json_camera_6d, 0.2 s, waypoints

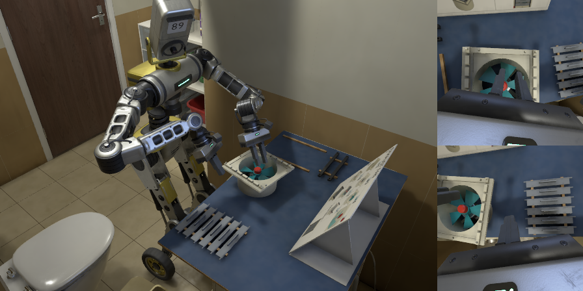R 8 92 1273, 48 83 28, -48 51 -71, 0. L 159 59 1338, 28 95 16, -85 32 -42, 22. Base. Camera 1810, -1 -81 -58
{"right": {"position": [0.008, 0.092, 1.273], "rotation": [0.739, -0.207, -0.641, -0.476, 0.513, -0.714], "gripper": 0.000}, "left": {"position": [0.159, 0.059, 1.338], "rotation": [0.447, 0.015, -0.894, -0.849, 0.321, -0.419], "gripper": 0.022}, "base": [0.000, 0.000, 0.000]}

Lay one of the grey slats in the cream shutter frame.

{"right": {"position": [0.008, 0.092, 1.273], "rotation": [0.739, -0.207, -0.641, -0.476, 0.513, -0.714], "gripper": 0.000}, "left": {"position": [0.160, 0.059, 1.339], "rotation": [0.447, 0.014, -0.894, -0.849, 0.321, -0.419], "gripper": 0.022}, "base": [0.000, 0.000, -0.079]}
